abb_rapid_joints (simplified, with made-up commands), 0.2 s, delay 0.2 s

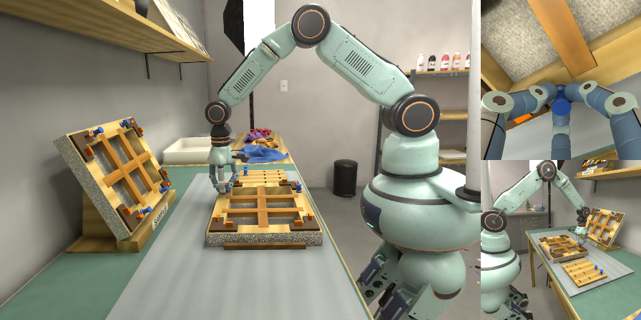R joints 3 36 93 1 44 -34, 526 -32 66, -1 0 -100, 86 50 -1, 10, tips 0 -13 146, 11 6 147, -11 7 147. Torso joints 288. Base. Camera 418 848 398, 5 -97 -26, -100 -5 -4
MoveAbsJ [3.4,36.2,93.1,0.5,43.9,-33.9], v10, fine, tool0;
g_MoveTo 9.7;
Set_thumb [0.0,-13.0,146.5];
Set_index [11.0,6.5,146.7];
Set_middle [-10.9,6.6,146.8];
Set_torso [288.2];
Set_base [0.0,0.0,0.0];

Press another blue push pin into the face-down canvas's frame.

MoveAbsJ [3.4,35.2,93.0,0.5,45.0,-33.9], v50, fine, tool0;
g_MoveTo 28.2;
Set_thumb [0.0,-21.7,146.1];
Set_index [19.6,11.6,146.4];
Set_middle [-19.6,11.8,146.5];
Set_base [-0.1,-0.1,0.0];
